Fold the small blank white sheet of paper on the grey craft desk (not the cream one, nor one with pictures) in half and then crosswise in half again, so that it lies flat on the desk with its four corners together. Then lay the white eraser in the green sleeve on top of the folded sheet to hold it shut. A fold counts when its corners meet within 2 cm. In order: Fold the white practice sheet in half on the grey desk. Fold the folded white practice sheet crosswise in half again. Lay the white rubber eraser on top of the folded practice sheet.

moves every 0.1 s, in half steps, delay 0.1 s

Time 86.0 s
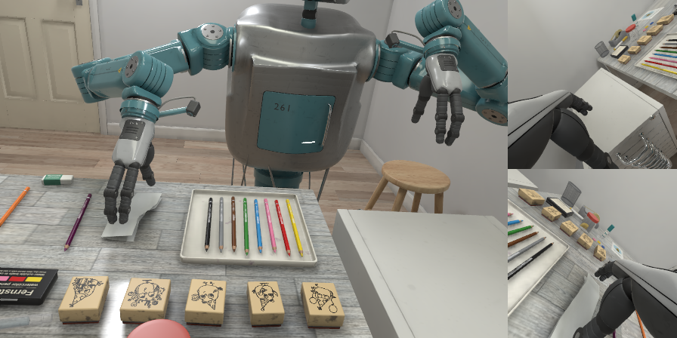C525 R456587393500600497488497401096t515479618i521610622m504612622e412556473 L590554428500600500494500600096t515512623i521394624m504394625e648546465

R499496498t500505503i500488503m500490502
Rt500508504i500491501m500490501
R499496498502500499500t500508504i500490500m500487501
R499496498t500511503i500490499m500488500
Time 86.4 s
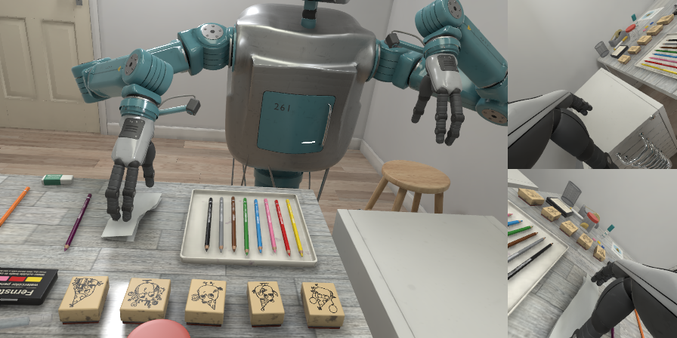C525 R456586393500600497488497401096t515486622i521596626m504598625e412556473 L590554428500600500494500600096t515512623i521394624m504394625e648546465

R499494498t500510502i500496500m500495500
R500496500503500501500t500509501i500495500m500495500
R500496500t500510500
R500496500t500504500i500499500m500499500
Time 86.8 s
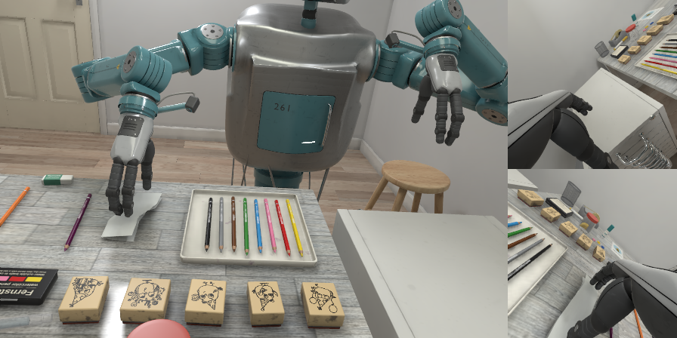C525 R455585393500600498488498401078t515496624i521589625m504590625e413556472 L590554428500600500494500600096t515512623i521394624m504394625e648546465

R499496498t500509501i500494500m500496499
R501496497t500502500i500499500m500499500
R501496497502500499500t500504500
R500496500
